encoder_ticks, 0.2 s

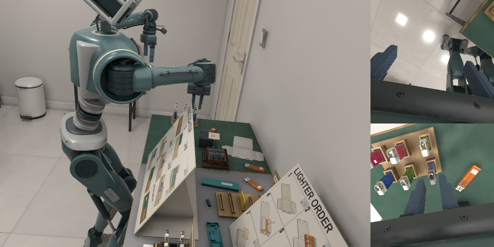R joints 91 -3 -103 68 -84 78 1, 478 78 110, 0 1 -100, 93 -36 0, 23. L joints 108 89 -83 128 -74 109 -138, 298 366 281, 0 0 -100, 0 -100 0, 110. Torso joints 403. Base. Camera -126 -1148 708, 37 81 -46, 93 -36 11
3086,2012,872,2816,1097,2933,2058,23,3274,3058,1101,3500,1205,3288,472,110,403,0,0,2048

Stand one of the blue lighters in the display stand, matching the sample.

3060,2006,857,2804,1081,2911,2055,23,3274,3059,1101,3500,1205,3288,472,110,403,0,0,2048
